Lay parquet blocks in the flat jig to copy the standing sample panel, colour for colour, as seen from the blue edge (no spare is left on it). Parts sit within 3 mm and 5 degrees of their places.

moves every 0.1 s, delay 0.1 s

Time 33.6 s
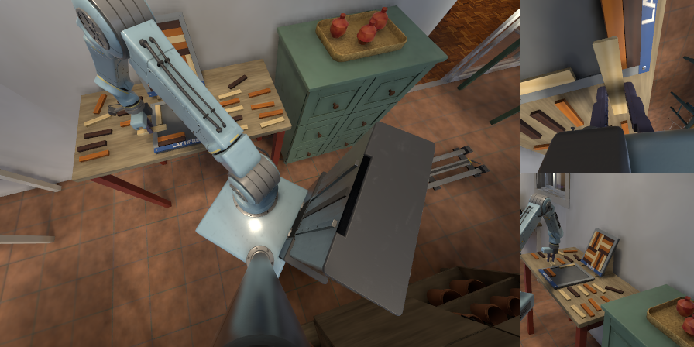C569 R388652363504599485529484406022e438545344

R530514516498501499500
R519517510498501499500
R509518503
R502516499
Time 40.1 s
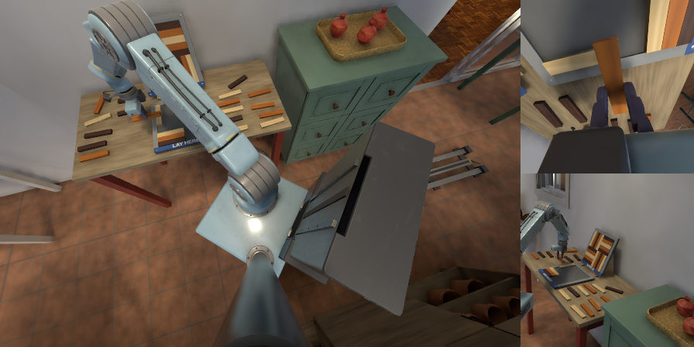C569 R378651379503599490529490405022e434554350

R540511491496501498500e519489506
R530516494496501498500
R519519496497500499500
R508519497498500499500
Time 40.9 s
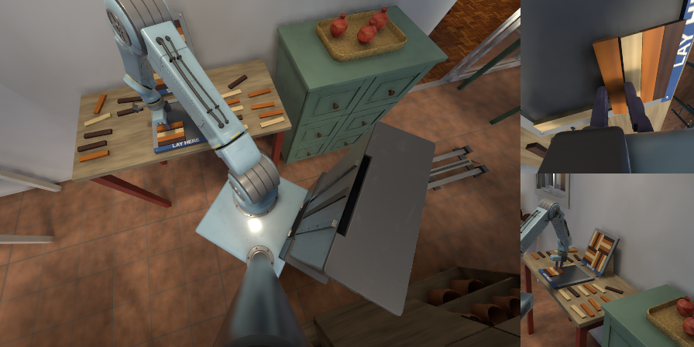C569 R398662374505598482528482406022e442551355

R498502495
R499500497
R499500498500500500510
R500500498500500500508
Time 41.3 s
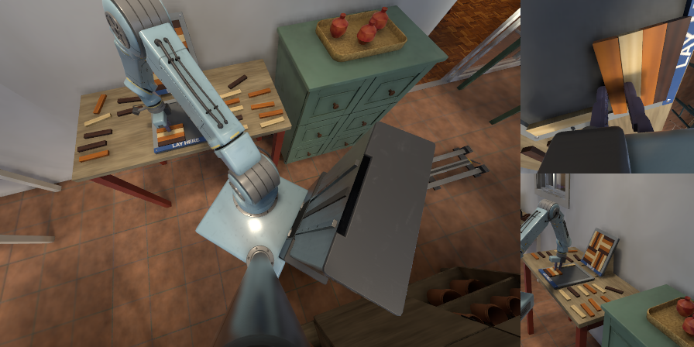C569 R397663373505598483528482406022e441552354

hold
R500500499
hold
R499499500
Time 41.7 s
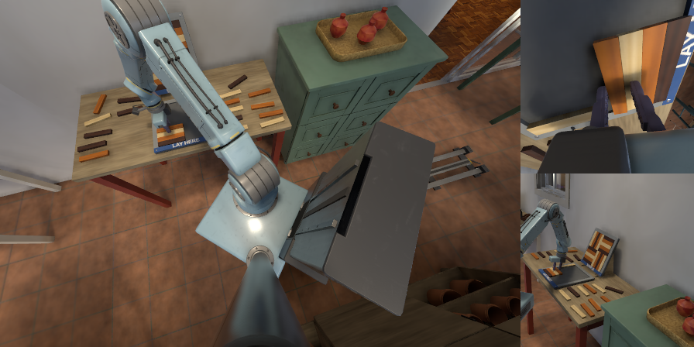C569 R397663373505598483528482406030e441552354

R499498502
R499498502
R500499502
hold
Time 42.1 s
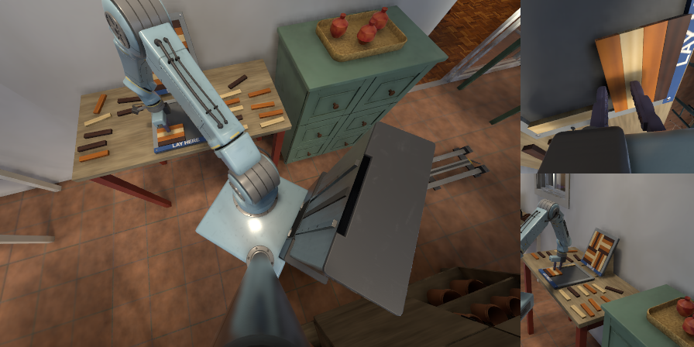C569 R397663373505598483528482406030e441552354

hold
R500492500
R498484500500500501500
R485481499500501504500
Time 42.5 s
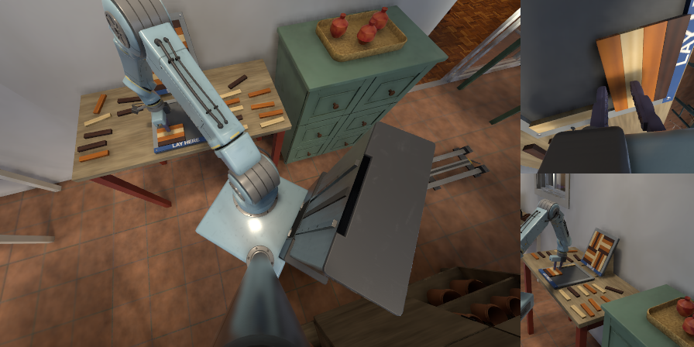C569 R397661373505598483528482406030e441551354

R471483498501501506500
R457486498501501507500
R449488497501502508500e486510498
R444492497501502508500
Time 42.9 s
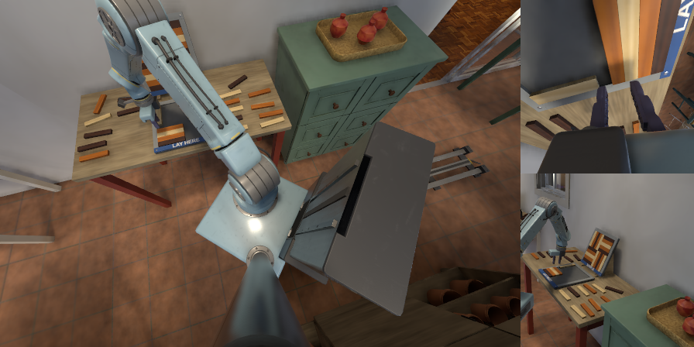C569 R385654373497599484528485405030e440550351

R445494497501501508500
R443497496501501509500
R443499497501501509500
R443501497501502509500
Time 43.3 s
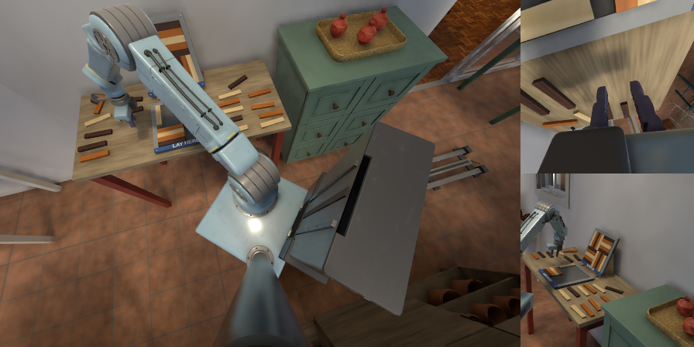C569 R361651371485598485527489404030e431558350

R443503497501502508500
R443505497501501509500
R445507496501501509500
R452509497501501508500
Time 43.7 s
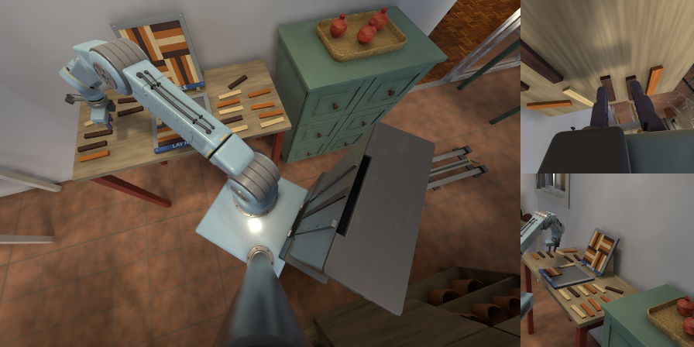C569 R337652370473595486526493404030e419572347

R459511498501501507500
R468514499501501507500
R476519499501501507500
R485518500501501505500
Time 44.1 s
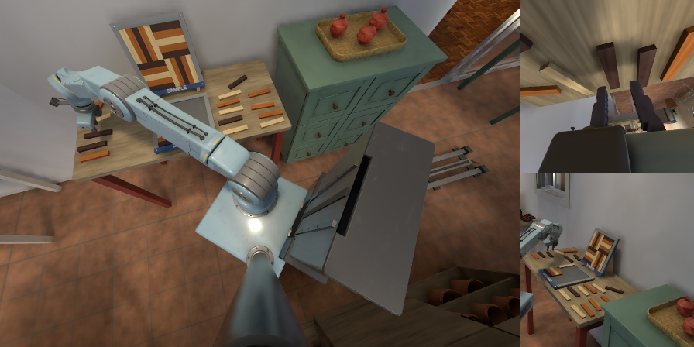C569 R319656369463592488525497403030e410592342

R493510501
hold
hold
hold
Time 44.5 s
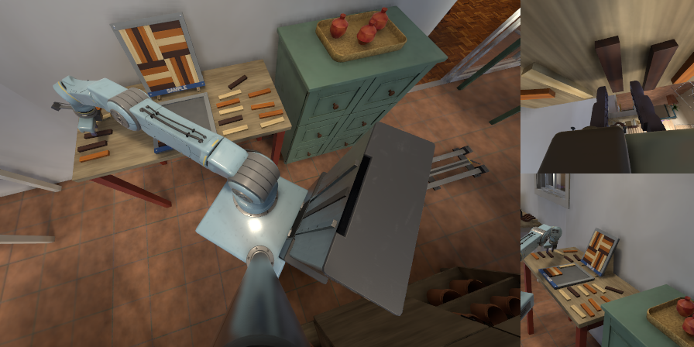C569 R315661369459591489524499403030e408599341

R500509500
R500515500
R500513500
R500505500
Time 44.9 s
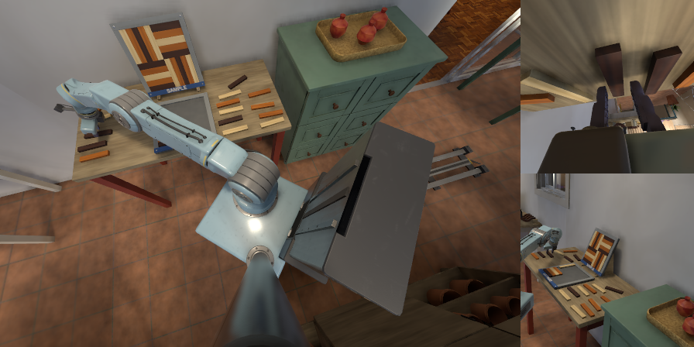C569 R315664369459591489524499403030e408601341

hold
hold
R500500500500500500470
hold
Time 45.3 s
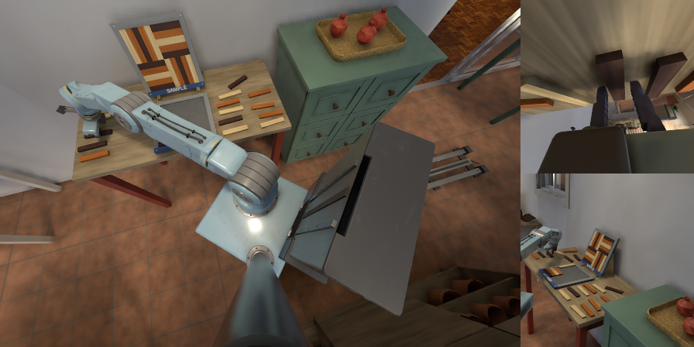C569 R315666369459591489524499403030e408602341

hold
hold
hold
hold
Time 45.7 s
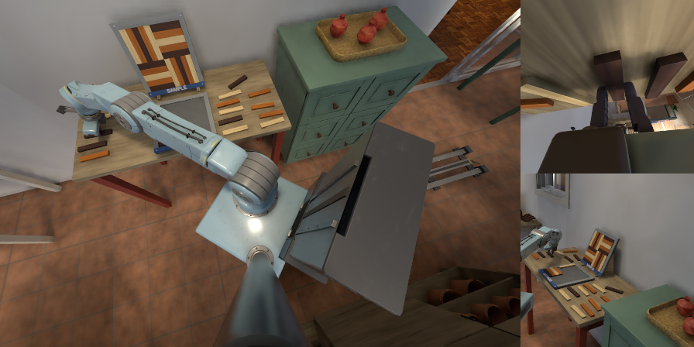C569 R315666369459591489524499403022e408602341

R500498500
R500490500
R500483500
R501487500
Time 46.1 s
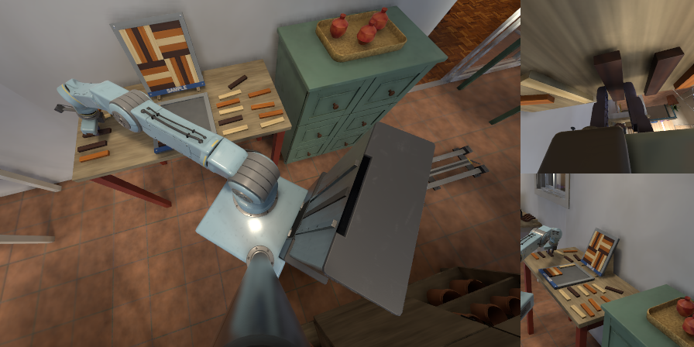C569 R315663369459590489524499403022e408601341

hold
hold
hold
R511493506
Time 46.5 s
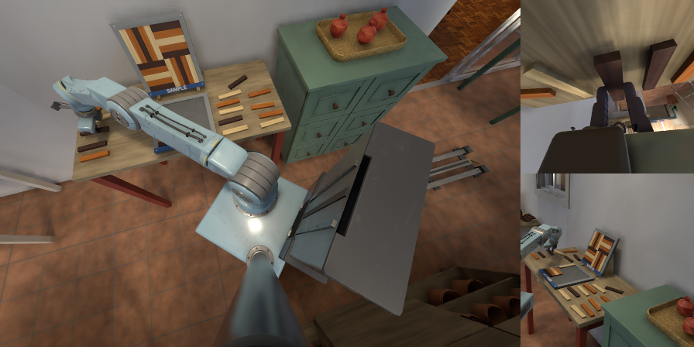C569 R315661369459591489524499403022e409598341

R525486511500499500500e521456519
R537482516e530449525
R542486518
R546488520
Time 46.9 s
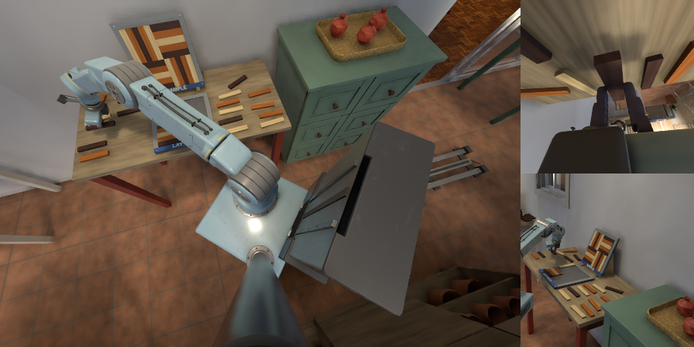C569 R326655374459590489525499403022e416584348

R548490522500499500500
R547492521
R547494521
R548495521
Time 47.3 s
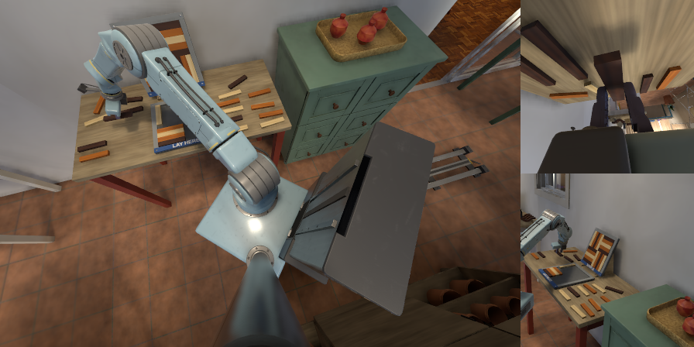C569 R347651383459590489526500403022e431568357

R548496521e537483519
R549497522
R549498522499499500500
R547499521
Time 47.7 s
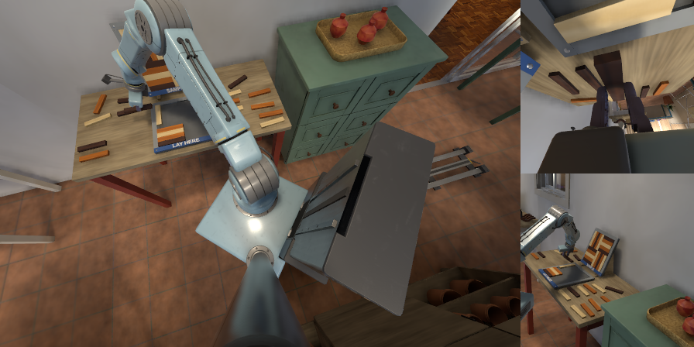C569 R368649392459590488526500403022e447559365

R549500522
R548501521
R549502522
R549504522500499500500e537499513
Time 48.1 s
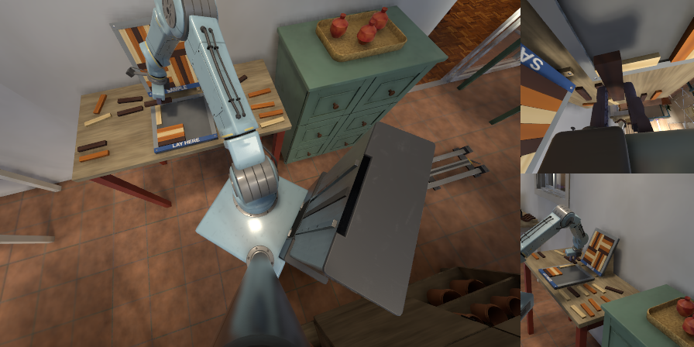C569 R389650402459590488527499404022e462555371

R546505520e536501512
R545508519e532503511
R540510518e528505510
R530514513e520508509
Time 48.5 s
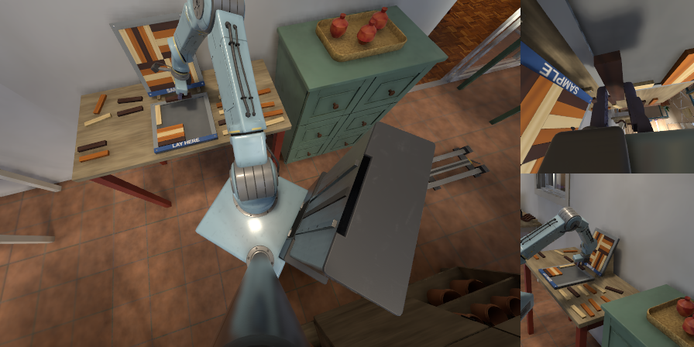C569 R408652410458590487528499404022e477555376

R521516509e513510508
R511516506500500499500e506511508
R504515504e501511507
R501513504e498510505
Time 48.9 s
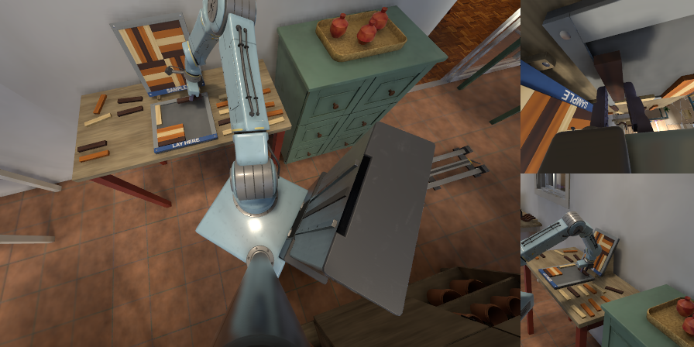C569 R416659414459590487528499404022e484560380

R501511503
R501505503
R502501504
hold
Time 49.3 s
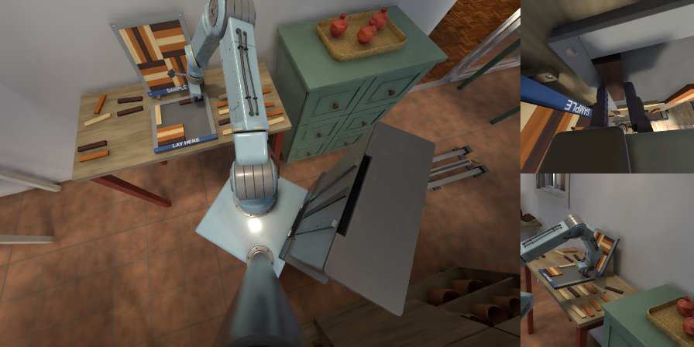C569 R416662416459590487528499404022e483563381

R501500501500500500510
R500500501500500500508
hold
hold
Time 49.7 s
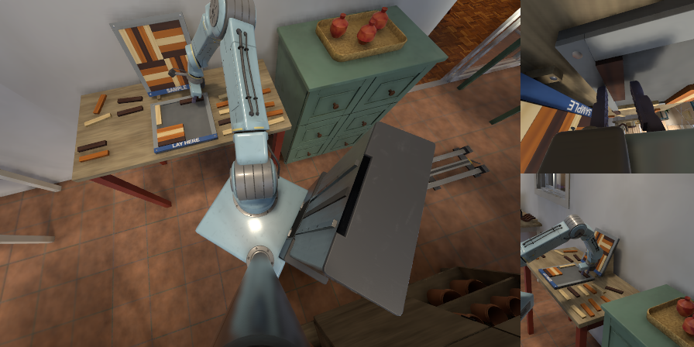C569 R417662416459590487528499404030e484563382

hold
R500499501
R500498502
R500498501
hold
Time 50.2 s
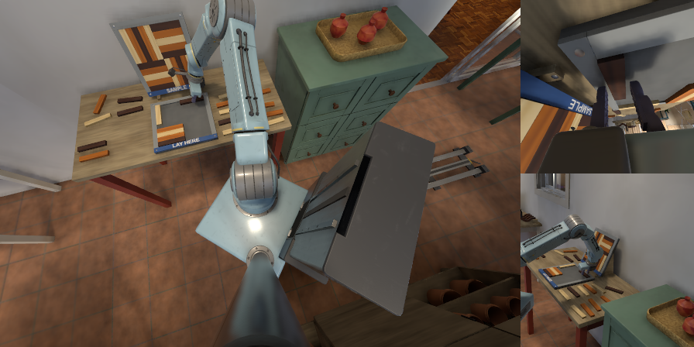C569 R417662417459590487528499404030e484563382

hold
hold
R500493500
R502485500
R512479500502499495500
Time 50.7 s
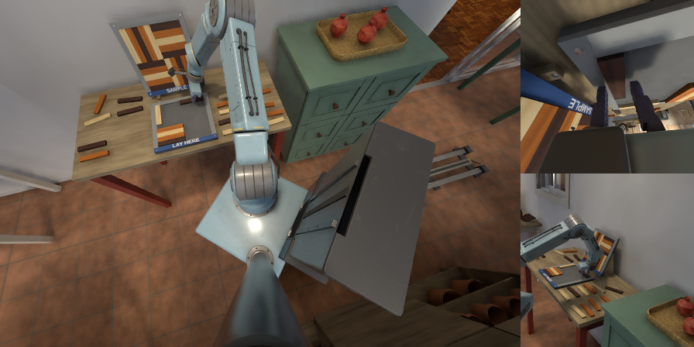C569 R417661416459590487528499404030e484562381

R526479499504498490500
R539482498504498489500
R549489497504499489500
R554497498504499488500e511479487
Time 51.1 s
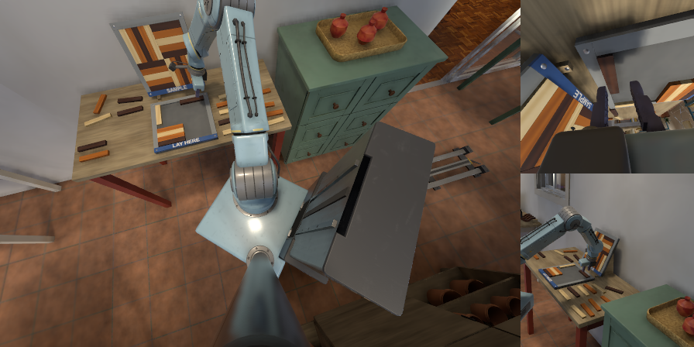C569 R427652416469595490530500405030e485552375

R554503497503498488500e509485490
R552512498503498488500e504492493
R545517498504498487500e498497497
R530522499503498489500e490504502
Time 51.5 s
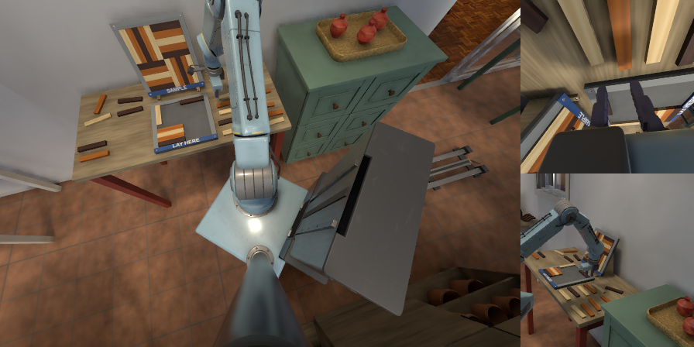C569 R450653415486599495532500405030e488545370

R516523499502499491500e484508505
R507516499
R502506500501500498500
hold
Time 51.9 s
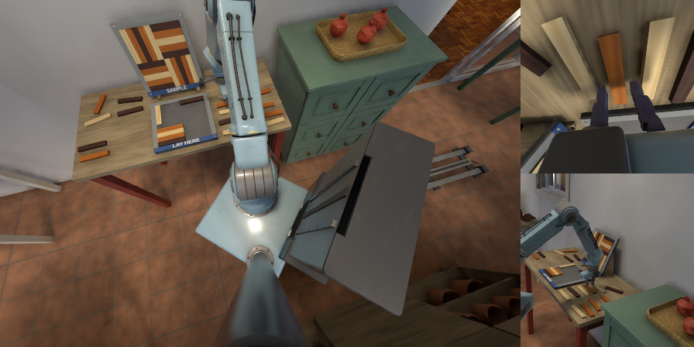C569 R459662415499600499534499406030e484547371

R499500500
hold
hold
R500508499
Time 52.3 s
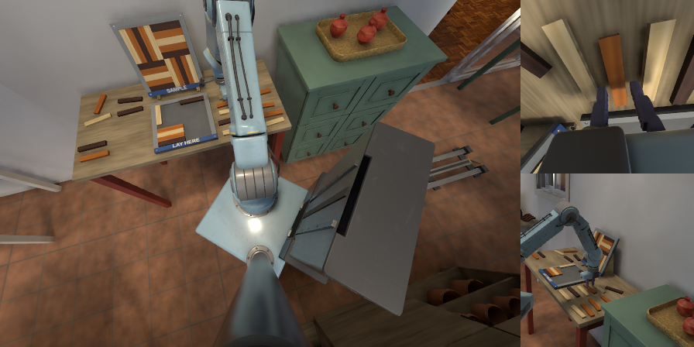C569 R459662415499600499534499406030e484547371

R500515498
R500512499
R500505500
hold
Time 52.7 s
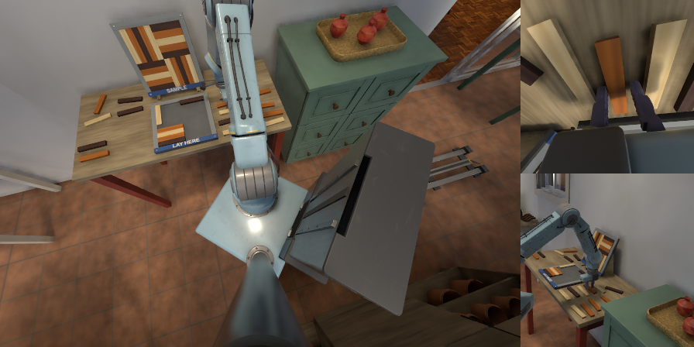C569 R459667414499600499534499406030e483550373

hold
R500500500500500500470
hold
hold
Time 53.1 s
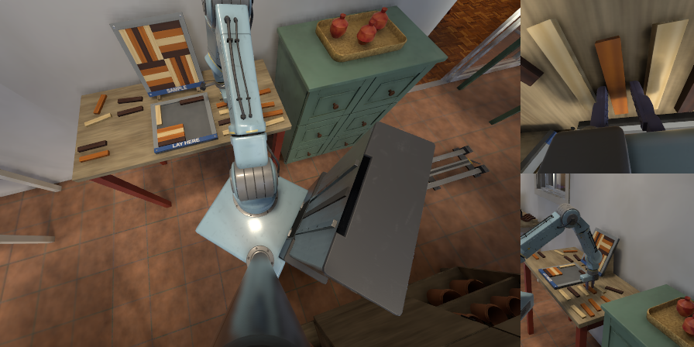C569 R459667414499600499534499406027e483550373

hold
hold
hold
R500498500
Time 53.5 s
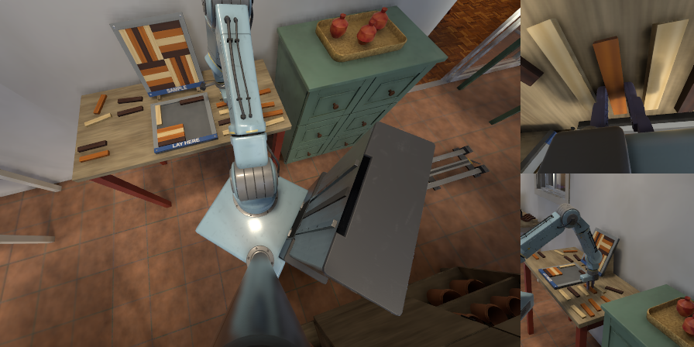C569 R459667414499600499534499406022e483550373

R500490500
R500483500
R500487500
hold
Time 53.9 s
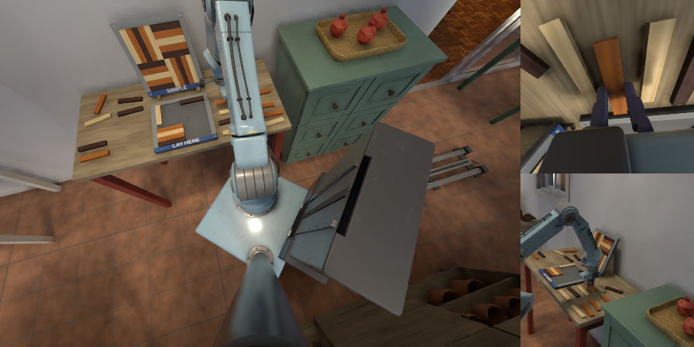C569 R459662414499600499534500406022e483547371

R500500500
hold
R499498500
R492490499502501500500
R482481497504501501500
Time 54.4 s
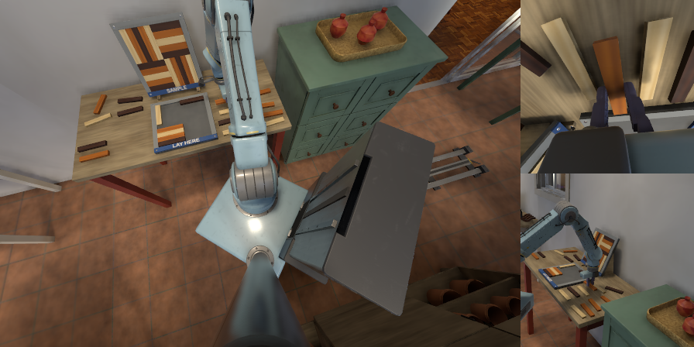C569 R458661414499600499534500406022e483546371

R471477495504501501500
R464480494504501501500
R458485493504501501500
R455489492504501502500e476496488
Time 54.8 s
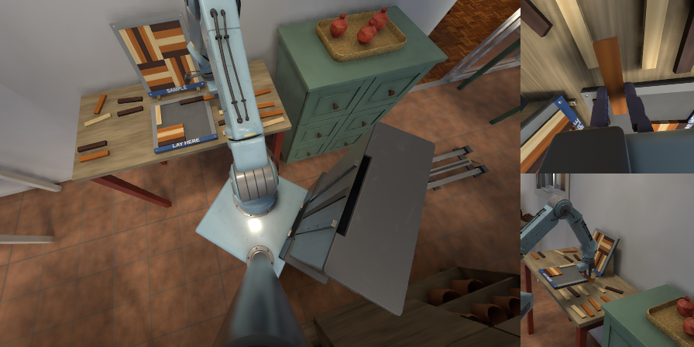C569 R446652412498600506532506405022e477541364

R453494492504501502500e474500490
R454499492505501502500e471503491
R457505493505502501500e470506492
R464510494504502501500e472509494
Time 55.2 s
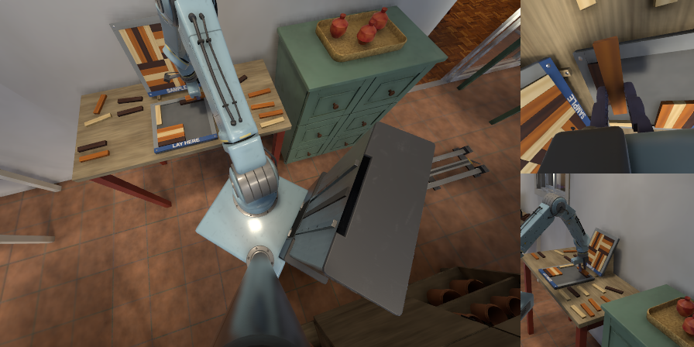C569 R426651409496599512530513405022e465540360

R474516495503501502500
R485518498503500502500
R494518501502500501500
R499516502
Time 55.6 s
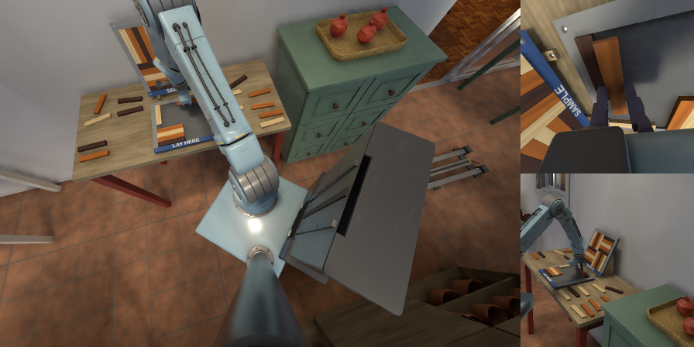C569 R416657407494598517528518406022e455545358

R501513503
R501509503
R502505504
R503502505
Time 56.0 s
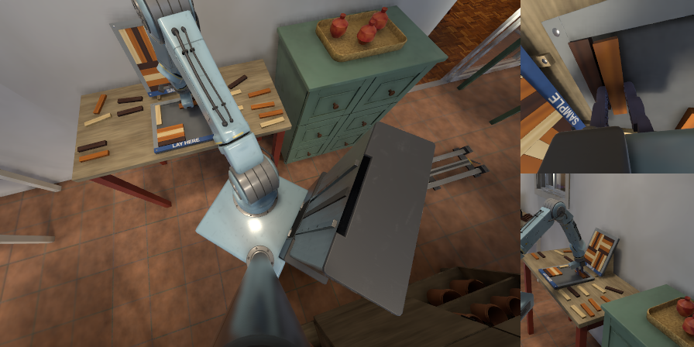C569 R416662408494598517528518406022e453548361

R502500504
R501500501500500500510
R500500501500500500508
hold
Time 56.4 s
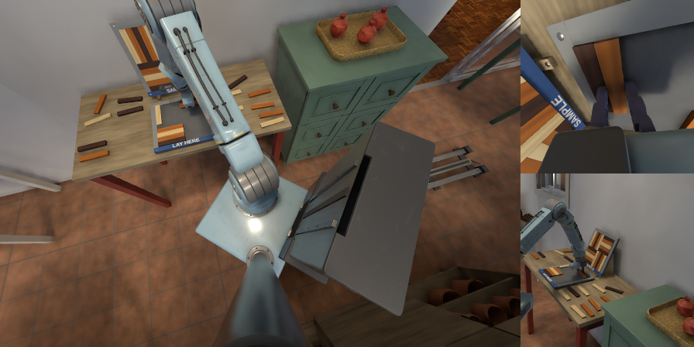C569 R417663410494598517528518406028e453549362

hold
hold
R500499501
R500497501
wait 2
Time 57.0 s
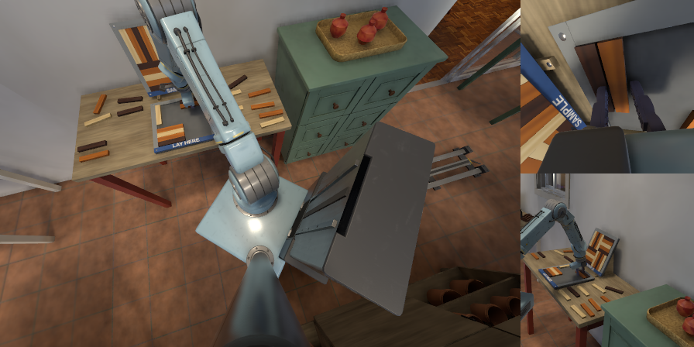C569 R417662410494598517528518406030e454549362

hold
R500492501
R501484500
R511481498499500499500
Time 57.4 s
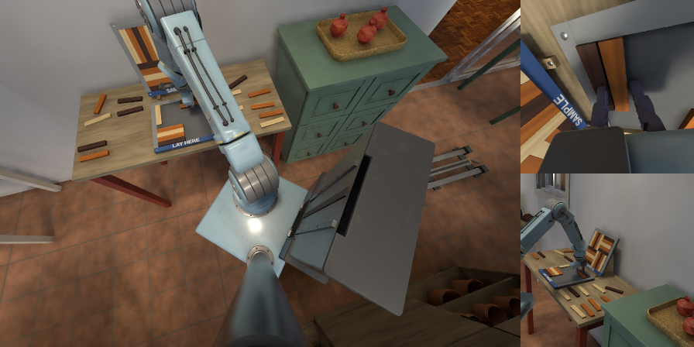C569 R417661410494598517528518406030e454548361

R523481496497500498500
R535484495496500499500
R543488494495500499500
R547494493495500498500e534487502
